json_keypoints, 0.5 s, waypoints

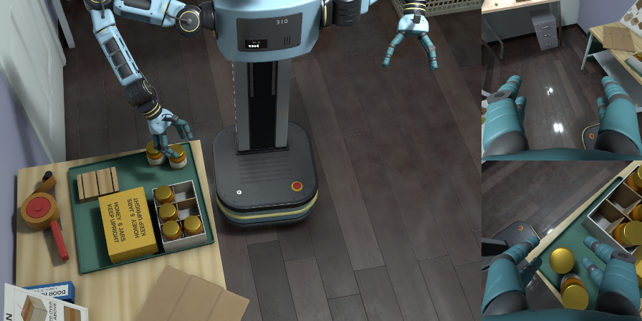R 329 -312 903, 31 43 -85, 80 -60 0, 63, tips 19 -40 131, 19 39 131, -19 40 131, -19 -40 131. L 329 368 1185, 80 -18 -57, -25 -97 -4, 112, tips 19 66 131, 19 -66 131, -19 -66 131, -19 66 131. Base. Camera 1488 -185 2547, -55 3 -84, 10 99 -3
{"right": {"points": [290.7, -363.7, 1004.3, 295.1, -287.5, 902.8, 361.9, -337.0, 902.6], "thumb": [18.9, -39.9, 131.4], "index": [18.6, 39.4, 130.9], "middle": [-18.6, 39.8, 131.1], "ring": [-18.6, -40.2, 130.9]}, "left": {"points": [232.7, 389.8, 1253.4, 312.0, 304.0, 1182.1, 345.3, 431.3, 1187.7], "thumb": [18.6, 66.1, 131.0], "index": [18.6, -66.2, 131.0], "middle": [-18.6, -66.2, 131.0], "ring": [-18.6, 66.2, 131.0]}, "base": [0.0, 0.0, 0.000]}

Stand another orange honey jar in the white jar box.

{"right": {"points": [289.0, -365.9, 972.3, 292.7, -289.3, 871.0, 359.9, -338.8, 870.4], "thumb": [18.9, -40.0, 131.4], "index": [18.6, 39.6, 131.1], "middle": [-18.6, 40.8, 131.1], "ring": [-18.6, -40.5, 130.9]}, "left": {"points": [233.3, 389.6, 1253.5, 312.6, 303.7, 1182.1, 345.9, 431.0, 1187.6]}, "base": [0.0, -0.1, 0.001]}
